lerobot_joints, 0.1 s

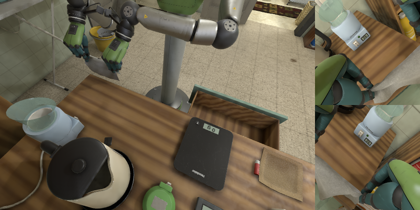R joints 16 21 5 119 26 -95 4, 515 -292 961, 3 5 -100, 100 8 4, 0, tips 15 39 126, 17 53 126, 6 45 63, -10 43 56, -22 42 51. L joints 67 5 -80 91 33 -79 67, 532 -143 956, 1 -6 -100, -95 30 -3, 0, tips 12 -39 125, 17 -52 126, 7 -45 62, -10 -43 56, -22 -42 51. Camera 911 172 1388, -53 -16 -83, -33 94 2
{"right_j1.pos": 16.1, "right_j2.pos": 20.6, "right_j3.pos": 5.2, "right_j4.pos": 118.8, "right_j5.pos": 26.3, "right_j6.pos": -95.5, "right_j7.pos": 4.3, "right_grip.pos": 0, "right_thumb_x.pos": 14.6, "right_thumb_y.pos": 39.2, "right_thumb_z.pos": 126.2, "right_index_x.pos": 16.6, "right_index_y.pos": 52.7, "right_index_z.pos": 125.9, "right_middle_x.pos": 6.4, "right_middle_y.pos": 45.1, "right_middle_z.pos": 62.7, "right_ring_x.pos": -10.4, "right_ring_y.pos": 42.6, "right_ring_z.pos": 55.9, "right_little_x.pos": -22.0, "right_little_y.pos": 41.6, "right_little_z.pos": 50.7, "left_j1.pos": 67.5, "left_j2.pos": 5.1, "left_j3.pos": -79.9, "left_j4.pos": 91.5, "left_j5.pos": 33.4, "left_j6.pos": -79.3, "left_j7.pos": 67.2, "left_grip.pos": 0, "left_thumb_x.pos": 12.1, "left_thumb_y.pos": -39.1, "left_thumb_z.pos": 125.0, "left_index_x.pos": 16.6, "left_index_y.pos": -52.2, "left_index_z.pos": 125.9, "left_middle_x.pos": 6.6, "left_middle_y.pos": -45.2, "left_middle_z.pos": 62.3, "left_ring_x.pos": -9.9, "left_ring_y.pos": -42.7, "left_ring_z.pos": 56.0, "left_little_x.pos": -21.6, "left_little_y.pos": -41.6, "left_little_z.pos": 50.9}

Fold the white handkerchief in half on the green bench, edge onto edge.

{"right_j1.pos": 13.8, "right_j2.pos": 19.9, "right_j3.pos": 3.7, "right_j4.pos": 120.6, "right_j5.pos": 24.8, "right_j6.pos": -96.7, "right_j7.pos": 5.7, "right_grip.pos": 0, "right_thumb_x.pos": 16.3, "right_thumb_y.pos": 58.0, "right_thumb_z.pos": 120.0, "right_index_x.pos": 19.2, "right_index_y.pos": 36.9, "right_index_z.pos": 120.4, "right_middle_x.pos": 6.4, "right_middle_y.pos": 44.3, "right_middle_z.pos": 63.3, "right_ring_x.pos": -10.1, "right_ring_y.pos": 42.3, "right_ring_z.pos": 56.2, "right_little_x.pos": -21.6, "right_little_y.pos": 41.6, "right_little_z.pos": 50.6, "left_j1.pos": 65.9, "left_j2.pos": 6.8, "left_j3.pos": -80.3, "left_j4.pos": 94.0, "left_j5.pos": 34.1, "left_j6.pos": -80.8, "left_j7.pos": 67.5, "left_grip.pos": 0, "left_thumb_x.pos": 16.0, "left_thumb_y.pos": -53.9, "left_thumb_z.pos": 120.1, "left_index_x.pos": 19.1, "left_index_y.pos": -36.7, "left_index_z.pos": 120.5, "left_middle_x.pos": 6.5, "left_middle_y.pos": -44.5, "left_middle_z.pos": 62.9, "left_ring_x.pos": -10.0, "left_ring_y.pos": -43.0, "left_ring_z.pos": 55.6, "left_little_x.pos": -21.2, "left_little_y.pos": -41.7, "left_little_z.pos": 50.9}
